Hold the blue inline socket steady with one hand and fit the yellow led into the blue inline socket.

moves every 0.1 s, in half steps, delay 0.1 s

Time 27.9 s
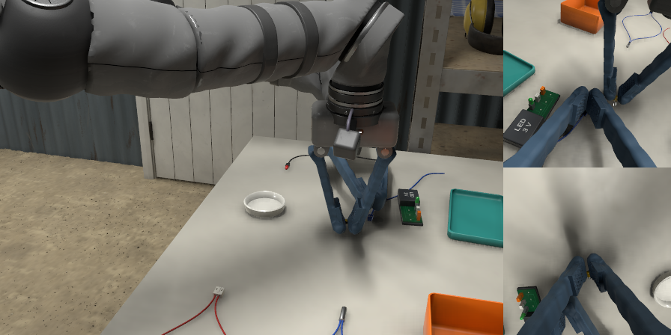C526 R528602407502600504400501508003e456528361 L538598415509542410401500490000e453548486

L500514500
L498512500
L494508500500502500500
L484508502500506500500
L474508502500508500500
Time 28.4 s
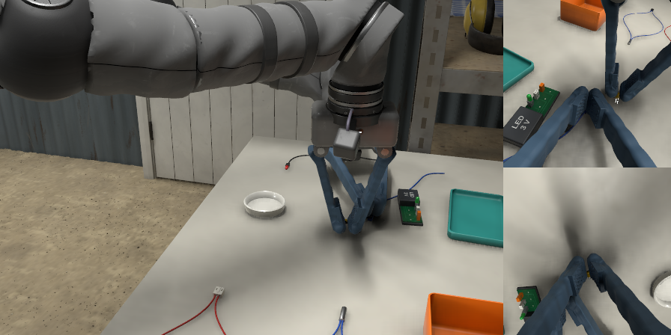C526 R528602407502600505400502508003e456528361 L538599414509542410400501490000e453547485

R500502502 L466508504502510502500
L462508506502512502500
R500504504 L462508506502512502500
R500504504 L464508506500512502500
R500504504 L468508504
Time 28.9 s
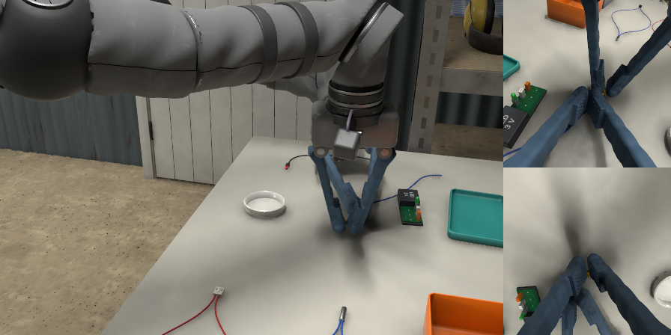C526 R528602407502600505400501508003e455528362 L533599415504542409400501496000e452549488

R500504504 L476510504500506502500
L484514504
R500504502 L492518502
hold
hold
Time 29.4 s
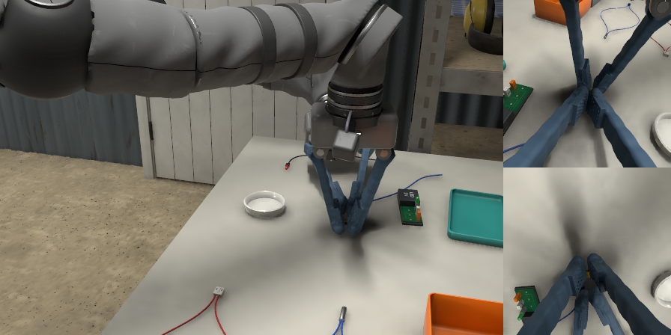C526 R528602408502600504400502508003e455529363 L529599416500541409400500500000e450550491

hold
hold
R502500500500502500500 L498506500
R502500500500506500500 L500498500
R500498500500516500500 L502492500
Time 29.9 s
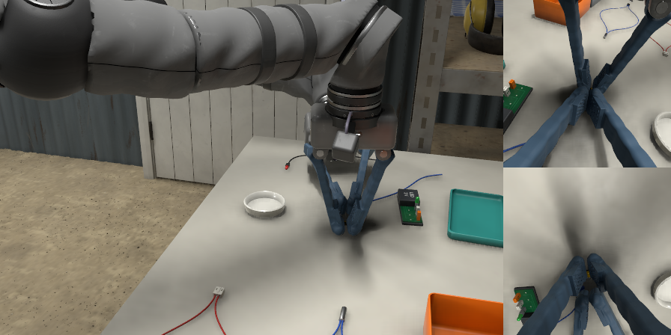C526 R528603408502600504400502508003e455529363 L529600416500541409400500500000e450550491

R500498502500526500500 L504486500502498500514
R498498500500536500500e502496490 L508482502
R498496500500542500500 L512482504500496500500
R498496500500544500500 L516486504500496500500
R498496500500544500500 L516488504500496500500
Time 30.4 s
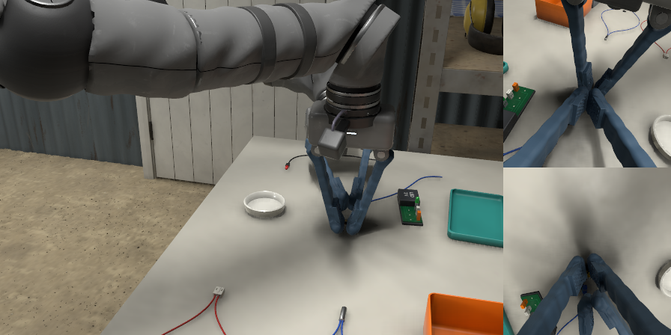C526 R528602408503600504403502524003e456528362 L530598416501542409400500499000e450550492

R498498500500536500500 L514490502500496500500
R498498500500528500500 L510492502
R500500500500518500500
R500500500
hold
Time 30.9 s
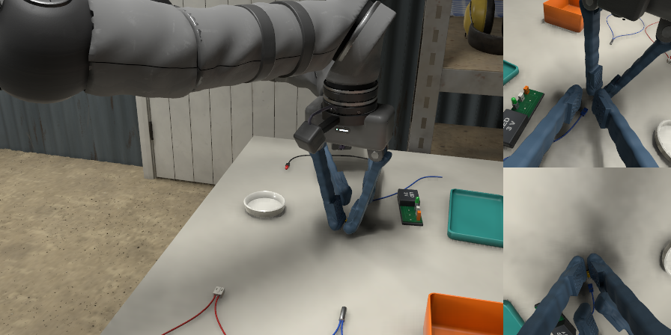C526 R528602408504600503411502546003e456528360 L532595416503542409400500497014e451549492

hold
hold
L502504498498500500486
R500500502500498500500 L502506494494500500500
R502502502 L502510492
R502502504500496500500 L500512492
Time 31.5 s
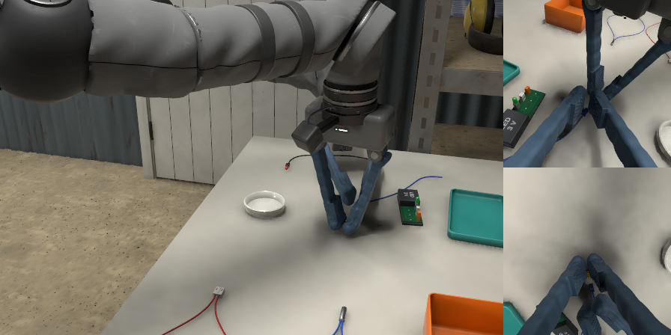C526 R528602408504600503412502548003e456528360 L533596416503541409400500497000e451549491

R504504504 L498514494
R504504504498496500500 L498514498
R504504502 L498512498
R504504504498496500500 L500512500
L500512500
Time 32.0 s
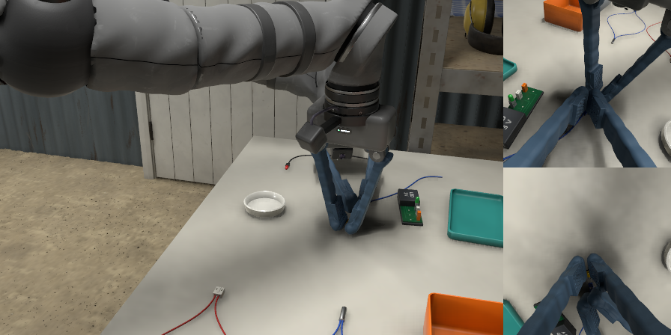C526 R528602409504600503411502546003e456528363 L533598415503540408400500497000e452549488

R504504504500496500500 L500512500
L500512500
L500514500
hold
hold
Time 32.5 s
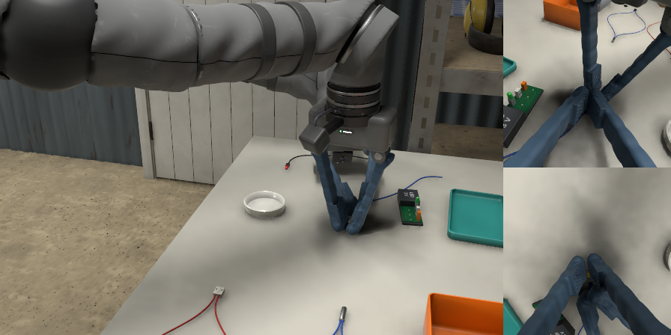C526 R529603409504600503410502544003e456527365 L533599415503539408400500497000e452548487

hold
L500514500
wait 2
R502502502
R502502504
R504502506
R504500506
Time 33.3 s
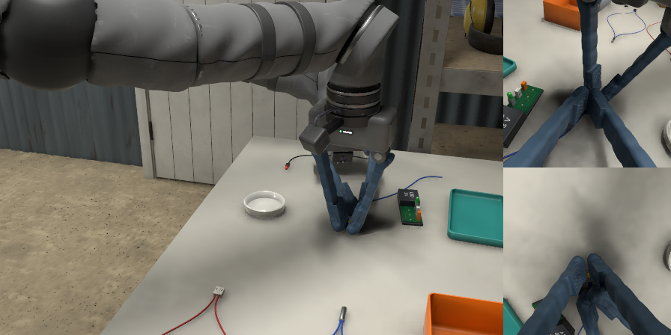C526 R529603410504600503410502544003e455527365 L533599415503539408400500497000e453548486

hold
hold
hold
R502502500
hold
hold
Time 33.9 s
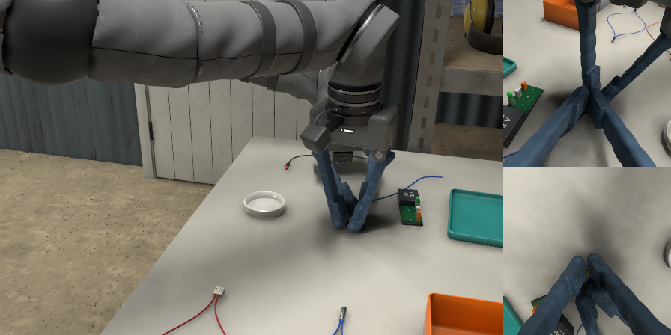C526 R529603410504600503410502544003e455527367 L533599415503539408400500497000e453548486

hold
R502500500
hold
R502500502
hold
R502500504
hold
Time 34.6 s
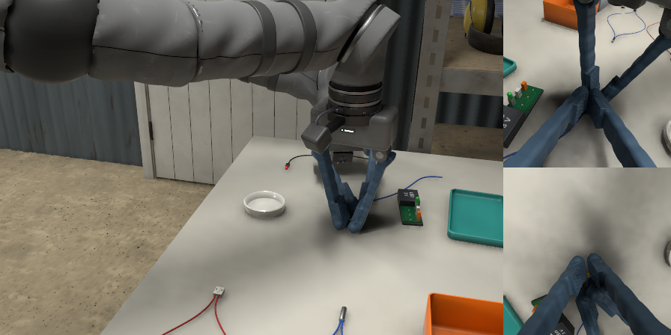C526 R529603411504600503410502544003e455527368 L533599415503539408400500497000e453548486

hold
hold
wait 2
R502502500500500500508
hold
hold
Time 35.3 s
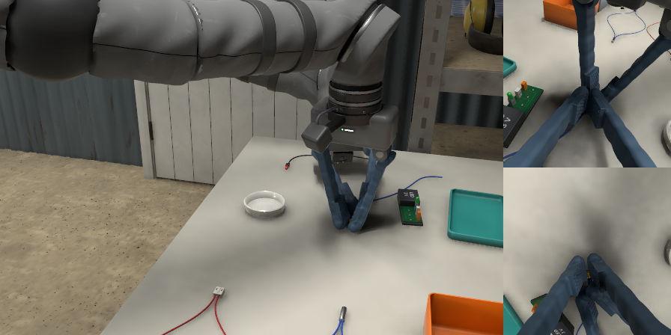C526 R530603411504600503410502544003e455526369 L533599415503539408400500497000e453548486

hold
hold
hold
R496500494496500504500
R492500488494500504500 L500516500
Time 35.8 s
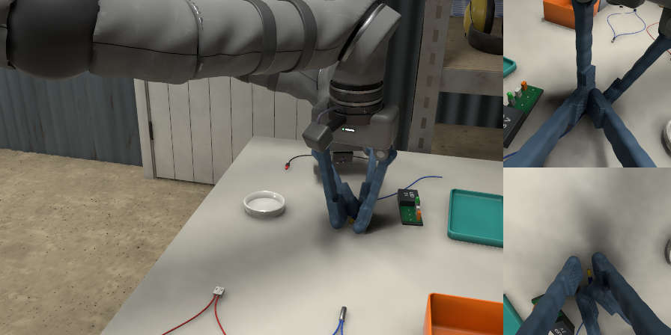C526 R530603411504600503410502544014e455526369 L533599415503539408400500497000e453548486

R490500484494498504500
R488500482496500502486 L498518502
R488500486
R486502492
R490502496
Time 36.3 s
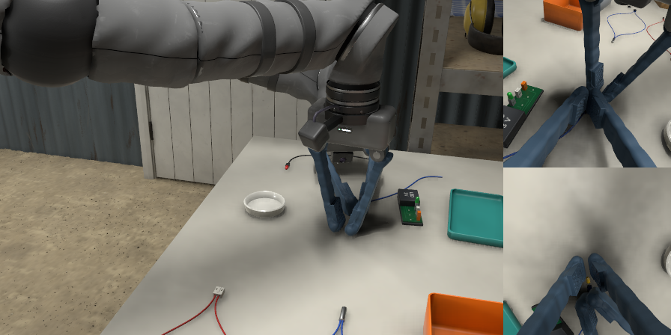C526 R528603408502600500410502544000e455527366 L533599415503539408400500497000e453548486

R492504502
R498504504
R502504506
R504504508
R506502510
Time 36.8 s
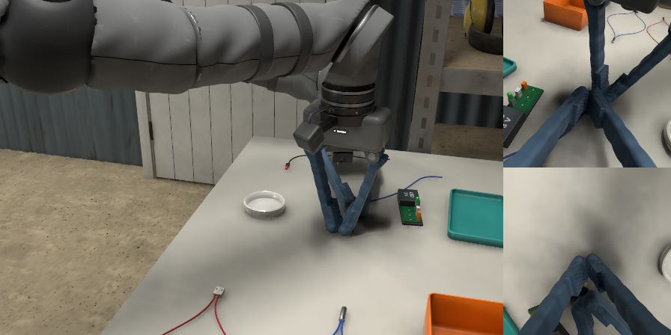C526 R527603409502600500410502544000e455528365 L533599415503539408400500497000e453548486

R506504512
R506502514
R504504514
R504504516 L498520500
R504504516
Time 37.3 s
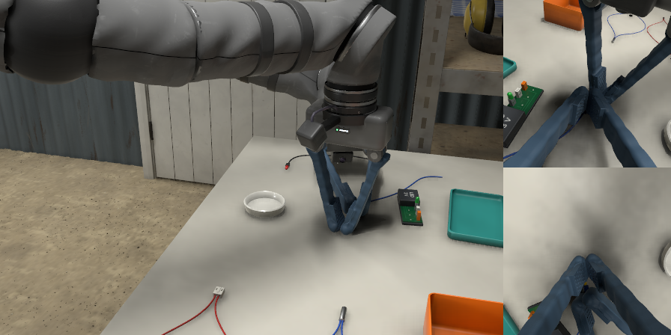C526 R527603410501600499410502544000e455527368 L533599415503539408400500497000e453548486

R504504518
hold
hold
hold
hold
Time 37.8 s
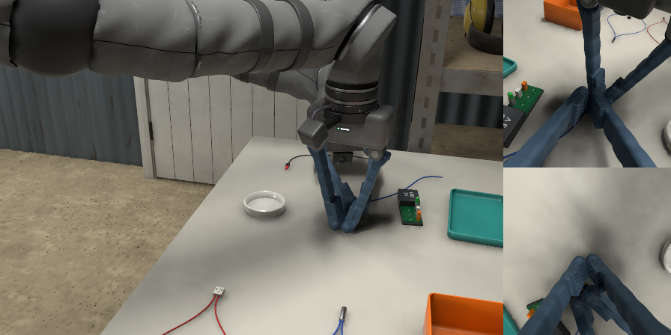C526 R528603411502600499410502544000e455526371 L533599415503539408400500497000e453548486

hold
R500504512
hold
R500506514
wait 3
R500502506
R498500498 L498518500
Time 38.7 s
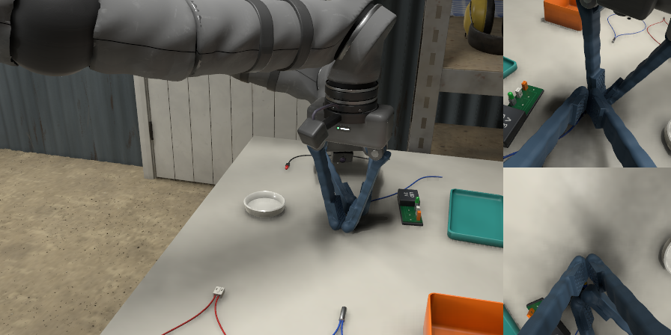C526 R528603411502600499410502544000e455526371 L533599415503539408400500497000e453548486

R496494492 L498510500
R494486486500498500537 L496498502502500500531
R492474478 L496482506
R488460476 L496462514502500500500
R488442476 L496436524e483506552
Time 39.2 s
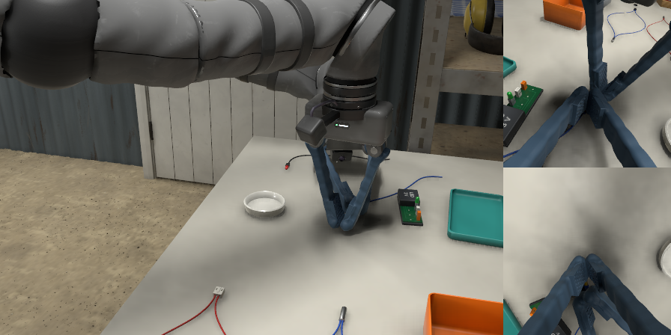C526 R527600408502600499410502543008e456527363 L532598416503540408400500497013e451549490

R488428476 L496422532
R490426480e510472452 L496426532
R492434484 L496438530
R496456488 L498460518
L498478510
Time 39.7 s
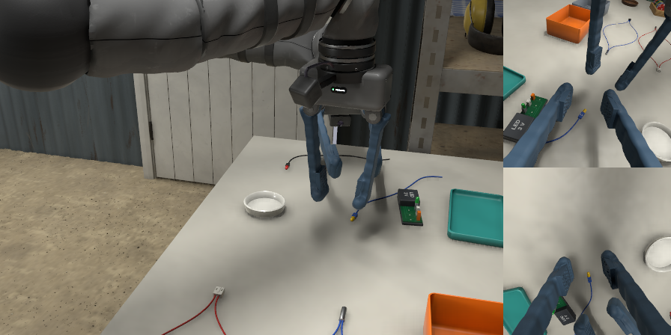C526 R525588405502600499410503543037e457524355 L532586421503540409400500497037e449549498

hold
hold
hold
hold
hold
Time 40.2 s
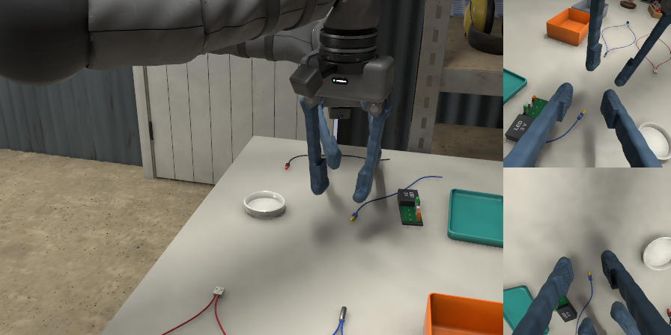C526 R525587404502600499410502543037e458523354 L532584422503540408400500497037e449549500

hold
hold
hold
hold
hold
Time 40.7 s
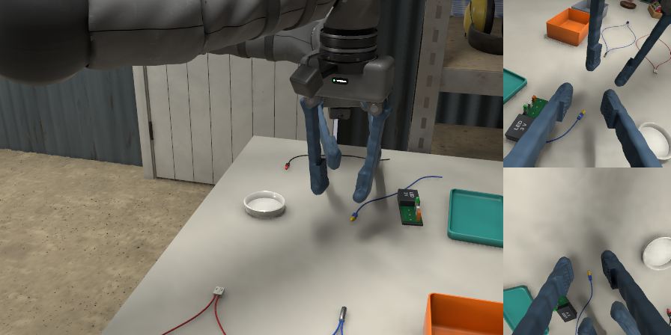C526 R525587404502600499410502543037e458523354 L532584422503540408400500497037e449549500

done
